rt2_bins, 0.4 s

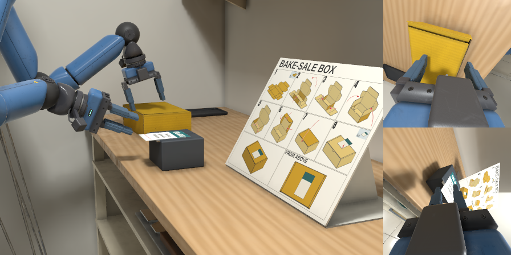R 341 -191 965, 90 -19 -39, 33 -28 90, 30. L 530 108 968, 26 -4 -97, -96 11 -26, 94. Base. Camera -134 -1301 1196, 50 84 -20, 86 -51 -1

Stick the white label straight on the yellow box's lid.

0 104 103 126 88 101 147 174 128 128 128 128 128 128 0 128 128 128
